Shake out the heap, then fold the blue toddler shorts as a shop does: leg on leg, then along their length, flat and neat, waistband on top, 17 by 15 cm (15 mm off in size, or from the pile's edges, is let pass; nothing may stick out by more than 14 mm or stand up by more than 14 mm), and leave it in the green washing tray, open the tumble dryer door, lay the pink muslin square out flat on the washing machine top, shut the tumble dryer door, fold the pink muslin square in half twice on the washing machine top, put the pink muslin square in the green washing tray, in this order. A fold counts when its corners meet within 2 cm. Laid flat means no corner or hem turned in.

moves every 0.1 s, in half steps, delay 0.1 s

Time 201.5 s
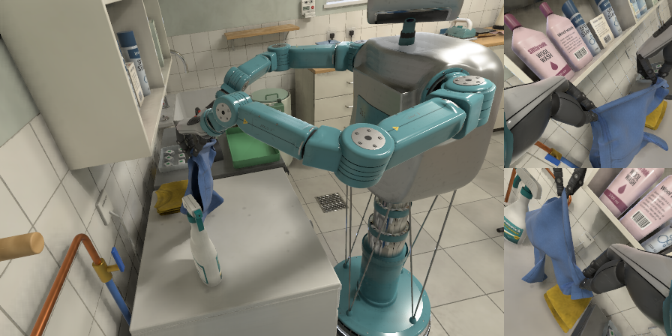C532 R453617480482598490416480450000t513541625i522550626m506553625e519573561 L450599431476593526590532469000t515461625i522451625m507451626e543578370

R555540487503502494500e503510506 L545540486498502488500
R553542487505502493500 L545544488496502488500
R551544487505502491500 L545546488496502488500
R549544489503502492500 L545548488496502488500
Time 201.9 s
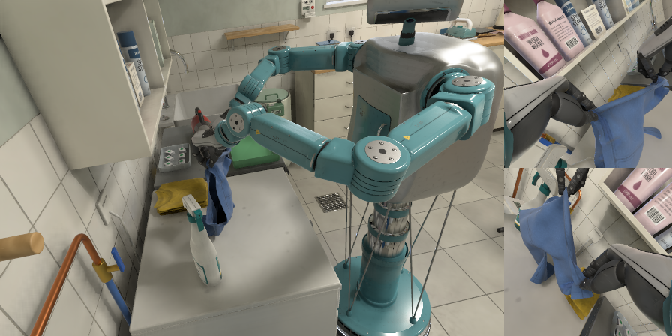C532 R464626478486599493414485451000t513541625i522550626m506553625e519576561 L460608429484596525591524467000t515461625i522451625m507451626e547581364

R549544489503502494500 L545548488496502488500
R549544489503502494500 L545548488495502491500e521508477
R549544489503500494500 L543548486495502491500
R547544490503500494500 L543548488497504490500
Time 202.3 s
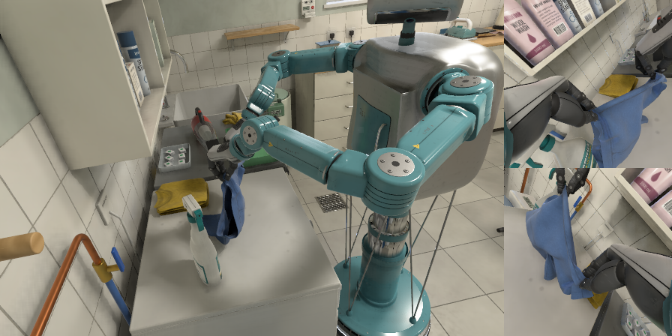C532 R474635475491600495413490452000t513541625i522550626m506553625e519581560 L470619426491597522592516465000t515461625i522451625m507451626e552584359

R545542490503502494500 L543550488497504490500
R545542490505502493500e496516488 L543550488497502490500
R547542492505502493500e496514484 L543550488496502488500
R545540492503500494500 L543550490496502488500
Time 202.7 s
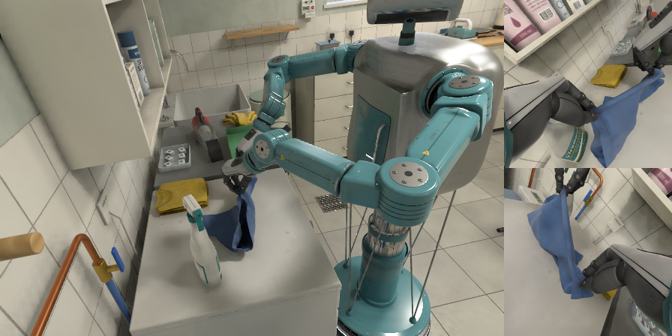C532 R484644473496600498412495453000t513541625i522550626m506553625e518585558 L479629424498598520593509464000t515461625i522451625m507451626e557588356

R544540494503500494500 L543550490497502490500
R544540494503500494500 L543552490497502490500
R543538492505500493500 L543552490495502491500
R543536492505500491500 L541552490495502491500
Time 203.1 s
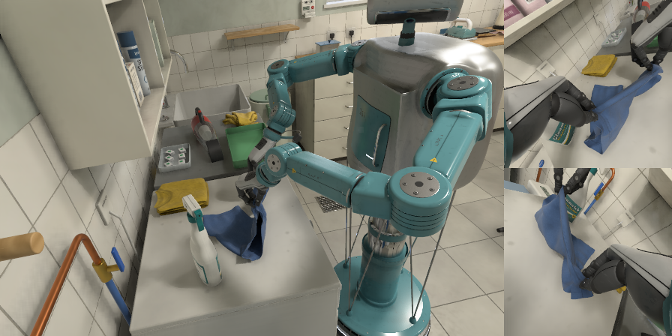C532 R494652472500600500412500453000t513541625i522550626m506553625e519590555 L488640422505598517593502462000t515461625i522450625m507451626e561591353

R544536494503500494500 L541552490497502490500
R544536494503500494500 L541552492497502490500
R542536494505500491500 L543552492497502490500e515508492
R541534492505500491500 L543552490496502488500
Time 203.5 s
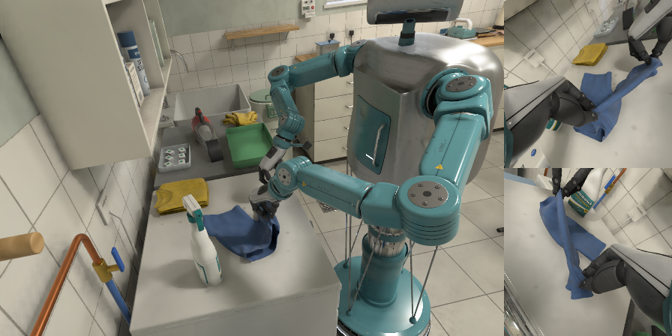C532 R503660471505600503412506453000t513541625i522550626m506553625e519595552 L497651420512598514592495461000t515461625i522450625m507451626e565594351

R543532492505500491500e499516480 L543548490497502490500
R544530494505500491500e499514480 L545550492495502491500
R543530492505500491500 L545548492495502491500
R539528493505500491500 L541542492497502490500
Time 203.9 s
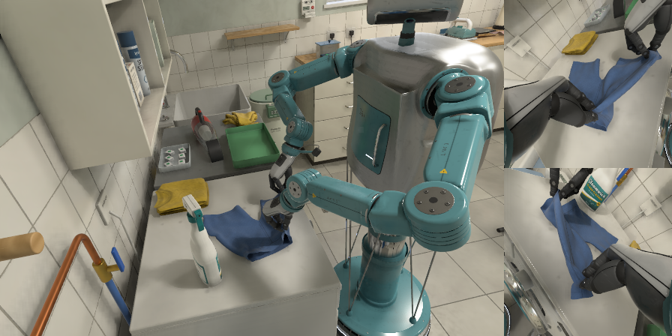C532 R512666469512599506412513454000t513541625i522550626m506553625e519599548 L507662418519598511591487460000t515461625i522450625m507451626e568597350

R533522493505500491500 L537538493497502490500
R526514497503500492500 L529528494497502492500
R518508498503500494500 L520518497497502494500
R510504499 L510508499
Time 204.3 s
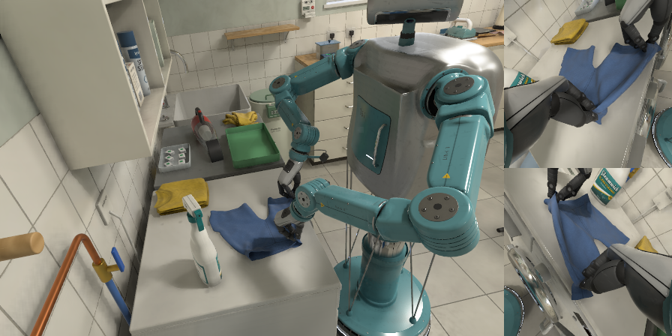C532 R519670468518598509413520454000t513541625i522550626m506553625e520601546 L514669416524597509589481459000t515461625i522450625m507451626e571598349

hold
hold
hold
R498492498 L498496498
R494482497498498500500 L496492499500498500500
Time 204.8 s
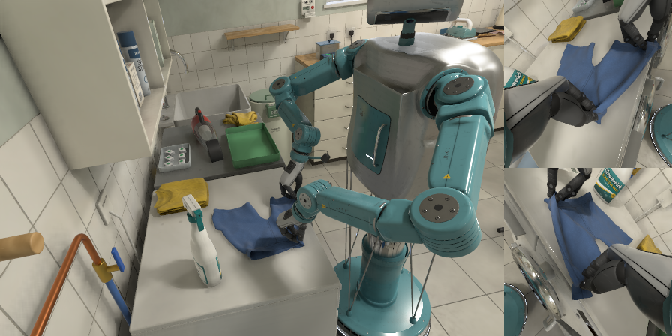C532 R520671468518598510413521455000t513541625i522550626m506553625e519601545 L515669416525596508589480459000t515461625i522450625m507451626e571598349

R489472495498498502500 L494486497500496502500
R485466496499498504500 L491482495501496504500
R481458493499498504500e490472499 L487480496503494504500
R475454491499498504500e488466500 L483478496503494504500
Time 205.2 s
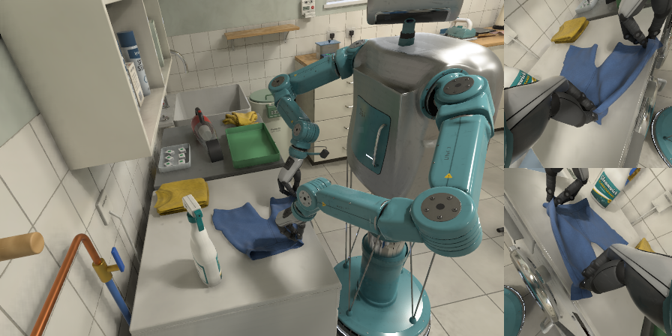C532 R517665467516598509414519453000t513541625i522550626m506553625e518597546 L514666415523597509590482462000t515461625i522450625m507451626e571597348

R468454490499498504500 L481478494503494504500
R464456491497496505500 L479478493501494504500
R460458491497496505500 L477480493501492504500
R460464491497496505500 L477480493501492504500
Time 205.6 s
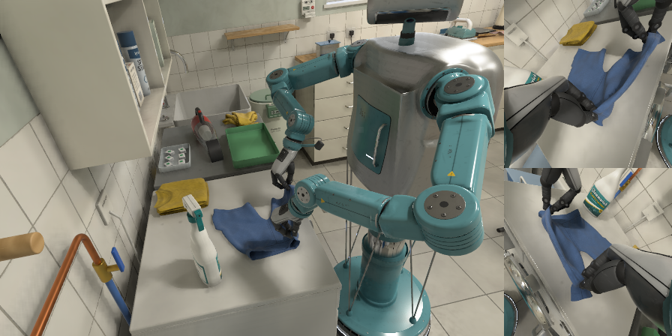C532 R510655465513599507414515451000t513541625i522550626m506553625e516591546 L509662414520597511593485466000t515461625i522450625m507451626e571596348

R457466492497494505500 L477484493501490504500
R455468492497492506500 L475484493501490506500
R453470492495494507500 L473486494501490506500
R453474492495494505500e496478503 L473486494503490504500
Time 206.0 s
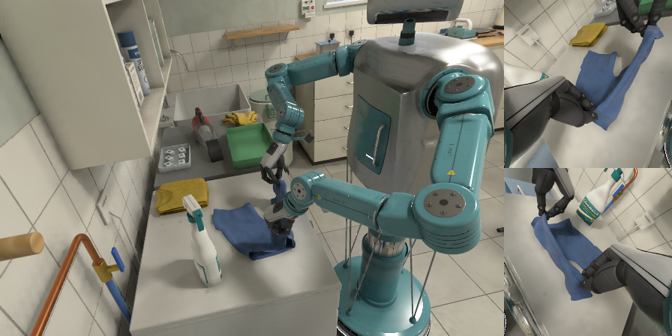C532 R501648463509599505416510447000t513541625i522550626m506553625e515588547 L504658413516598513595488472000t515461625i522450625m507451626e570595348

R449478493497494506500 L475490491503490504500
R448482491497494506500 L473492492501490504500
R448488489497492505500 L473494492501490504500
R446494491497492505500 L471496494501490504500
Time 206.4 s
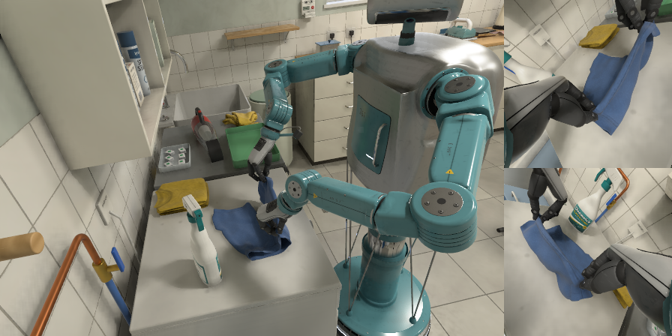C532 R490644461505600503418506443000t513541625i522550626m506553625e515584546 L498656412512598515597491479000t515461625i522451625m507451626e568595349

R444502489497494505500 L471502494500492502500
R446510489499494504500 L473506494500492502500
R448518489498494502500 L473506494500492502500
R450520489498494502500e497504478 L473508494500492500500
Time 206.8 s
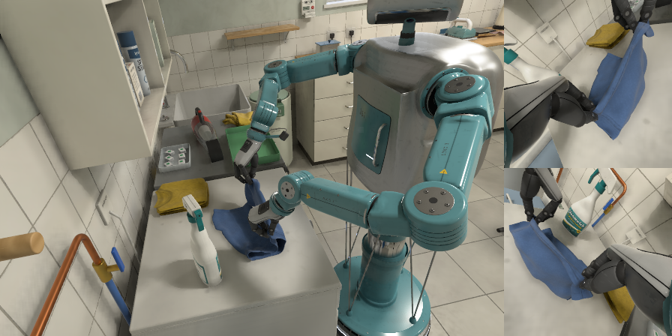C532 R479645459502600502421503439000t513541625i522550626m506553625e514585543 L492657410510598516599493485000t515461625i522451625m507451626e566596351

R452522486498494502500e497504474 L473510494500492500500
R452524486498494502500 L475510493498490500500
R454528488498494502500 L477512495500490500500
R454530488498492502500 L475512495500492500500e485500512
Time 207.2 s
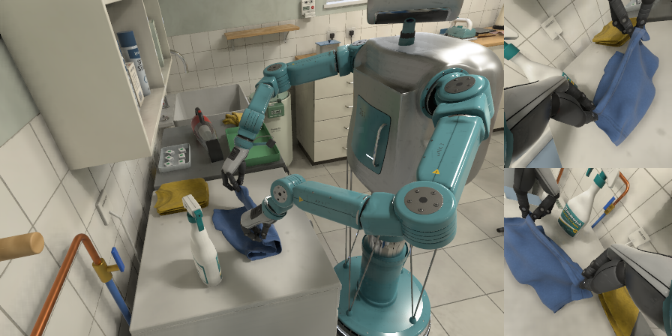C532 R469650456501600501424502436000t513541625i522550626m506553625e514587537 L487659409509598517599492492000t515461625i522451625m507451626e563598354

R454532488498492502500 L475514495500492498500
R456532488498494502500 L477514495499494496500
R458534488498494502500 L479518495499494496500
R460536489500494500500 L479518497499494496500
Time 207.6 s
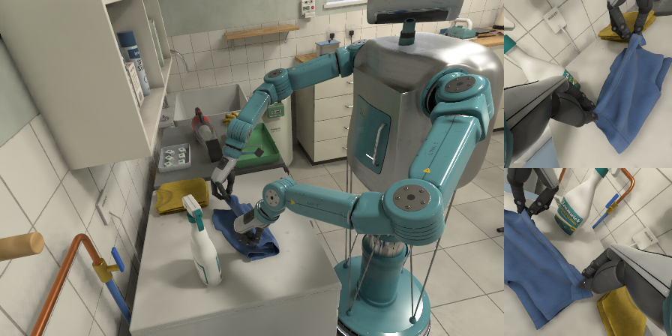C532 R459657453500600500427500432000t513541625i522550626m506553625e514591528 L482662408510598517599490496000t515461625i522450625m507451626e559598357

R466536490500494500500 L481518496499496496500
R473534492 L485516496499496496500
R479526493500496502500 L490514497499496496500
R487520496 L494510499
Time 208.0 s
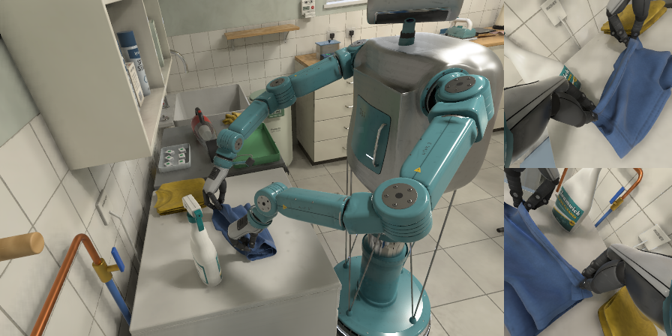C532 R453664451501600500429501429000t513541625i522550626m506553625e516596518 L478665407513598518599487500000t515461625i522451625m507451626e557600361

L498506500500498498500
R498504498
L500500500
R500500500
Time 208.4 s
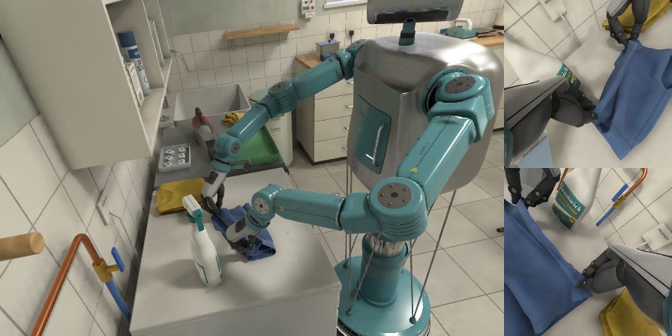C532 R451666451500600500430500428000t513541625i522550626m506553625e517597516 L478666407514597518599486501000t515461625i522451625m507451626e556600361

hold
hold
hold
R504494501 L502496500500502500500
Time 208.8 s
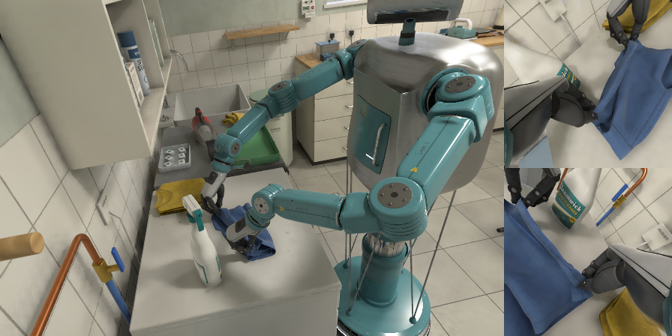C532 R451666451500600500430500428000t513541625i522550626m506553625e517597516 L478666407514597518599486501000t515461625i522451625m507451626e556600361

R508488503 L506492501
R517480506500502500500 L510488503500502502500
R525474507 L514484502500502502500
R529468508500504500500e488472548 L518482502500504502500
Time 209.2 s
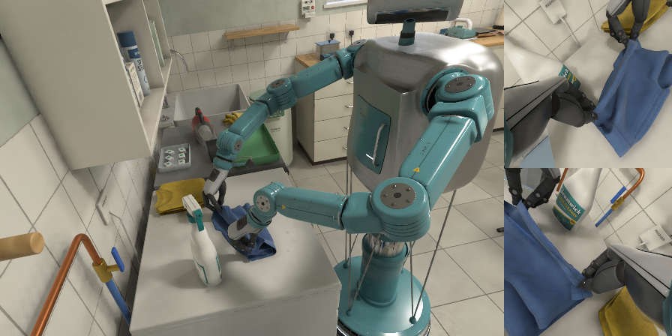C532 R455662452500600500429500429000t513541625i522550626m506553625e515594523 L480664407513598517599487499000t515461625i522451625m507451626e558599359

R534466510500504500500e490470548 L521480503501504504500
R538466511500504500500e492474547 L523480505501504504500
R540466511500504500500e496478543 L523480505501504504500
R542470510500504498500 L523482505501504504500
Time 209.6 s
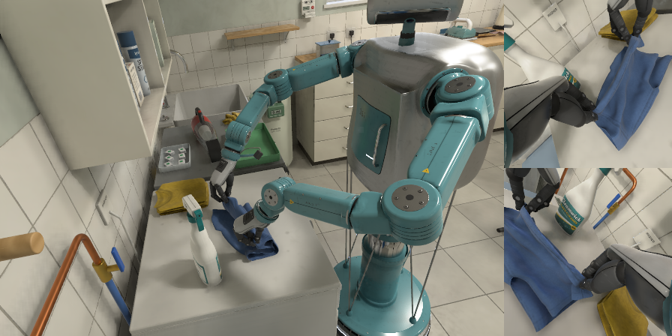C532 R462655454499600500427500432000t513541625i522550626m506553625e514589533 L484660408511598517599490497000t515461625i522451625m507451626e561598356

R542472510500504498500 L523482505500506502500
R544476510500504498500 L525486505500506502500
R546478510500504498500 L523486505500506502500
R546482512502504498500 L525490505
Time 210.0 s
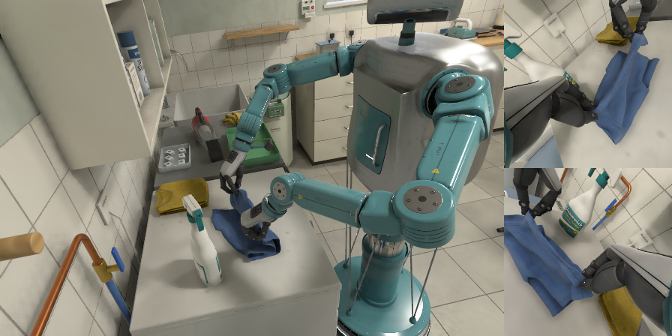C532 R471650456500600500425500434000t513541625i522550626m506553625e514586540 L489657409509598517599492492000t515461625i522451625m507451626e564596352

R546482512502504498500 L525490505500504500500
R548484512502504498500 L525490505500506500500
R548486512e503488520 L523490505500506500500
R548486512502504498500 L523492507502506500500
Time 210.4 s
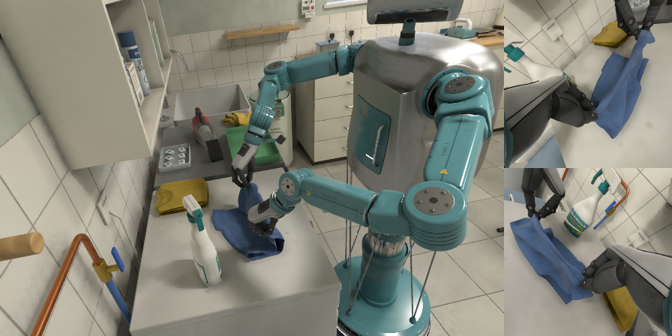C532 R481646459501600501423501436000t513541625i522550626m506553625e515585545 L494654410509598516599492489000t515461625i522451625m507451626e567595350

R544488510502504498500 L521494505502506500500
R523500505503502495500 L510500503500504498500
R496512499505498493500 L496506499499500494500
R473522494 L483514496499498492500
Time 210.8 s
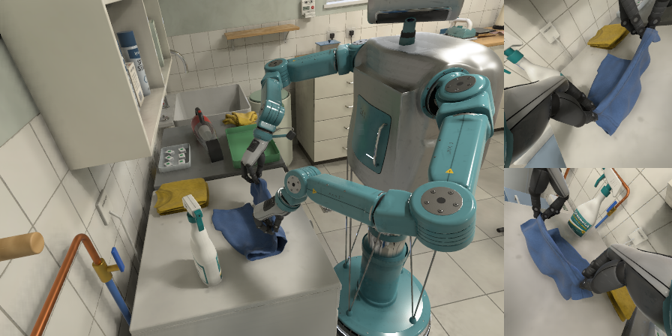C532 R486646460503600503422504437000t513541625i522550626m506553625e515584546 L497654411511598516599491487000t515461625i522451625m507451626e568595350

R460526491503496495500 L479518495499496494500
R458528490 L479520495499496496500
R458528490502496498500 L479520497499496496500
R458528490502496498500 L477520495499496494500e480500515
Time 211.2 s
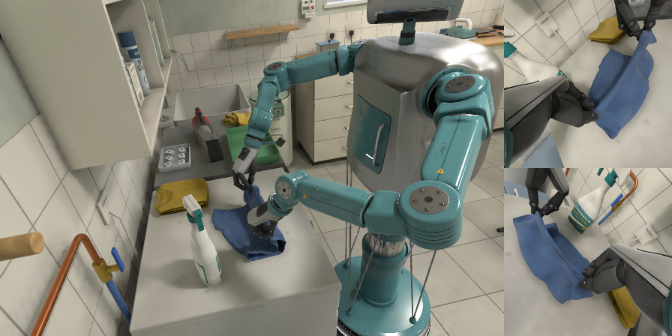C532 R478651458506600505424508436000t513541625i522550626m506553625e514586540 L492658410515597517599487489000t515461625i522451625m507451626e565597353

R456528490502496498500 L477520495499496494500
R456530490502496498500 L477518495499496494500
R458530490501496496500 L477518497499496494500
R460530489501498496500 L477520495499494492500
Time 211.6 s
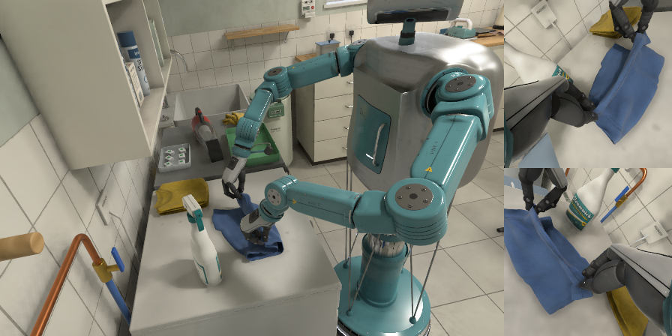C532 R469658456509599507426511433000t513541625i522550626m506553625e514589533 L488662409519597517598482492000t515461625i522451625m507451626e560597356

R460532489501498496500 L477520495499496492500
R458532490501498494500 L477520495499496490500
R460532489501496494500 L479518495501496490500
R464530491499496496500 L481516496501496490500
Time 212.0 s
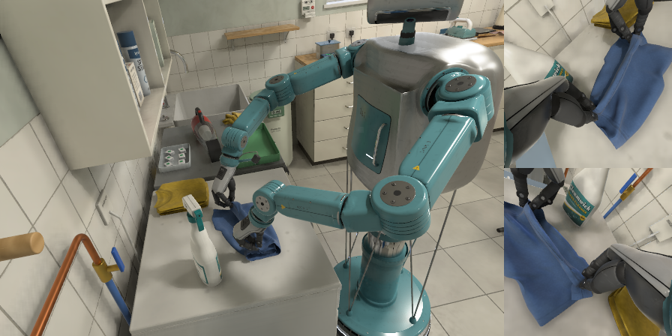C532 R461664454514599508428515432000t513541625i522550626m506553625e515594521 L483666408526595517597475495000t515461625i522451625m507451626e555598361

R469526492499498496500 L484514498499498492500
R475518493 L488512498499498494500
R483514496502500498500 L492508497499498496500
R492508499
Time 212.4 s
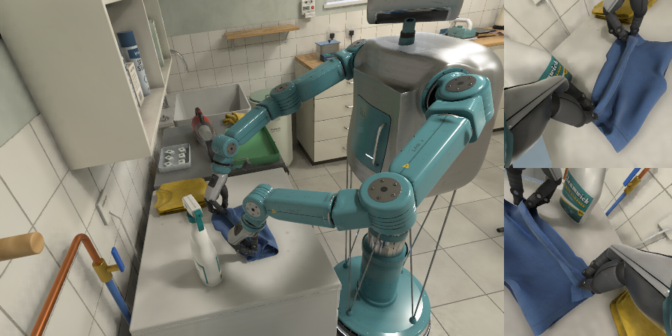C532 R456669452516598508429517431000t513541625i522550626m506553625e519596506 L481669408530594518595470497000t515461625i522450625m507451626e552599365

hold
R498500502500500502500 L500500500
hold
hold
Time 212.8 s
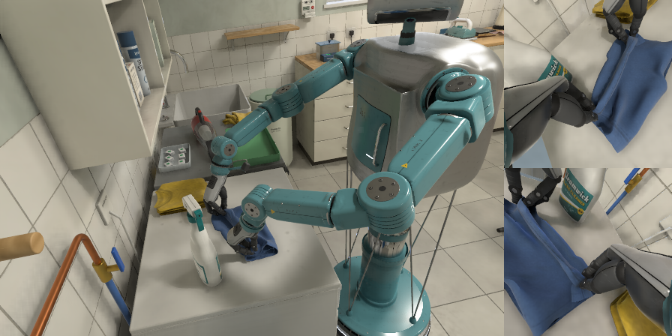C532 R456669452516598508429517431000t513541625i522550626m506553625e520596506 L481669408530594517595470497000t515461625i522450625m507451626e552599366

hold
R494502499 L496504499
R494504499 L492506497
R498504498 L492504497
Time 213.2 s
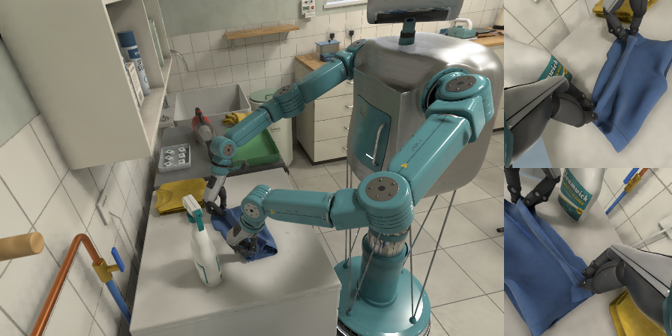C532 R455669452516598508429517431000t513541625i522550626m506553625e521596501 L480670407530594517595470497000t515461625i522450625m507451626e552600366

L496502499
hold
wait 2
Rt506530485i497480490m499491495 L500500500500500498500t504470486i496520490m498510494
Rt504512494i499497498m499501498 Lt502487494i498502499m498499498
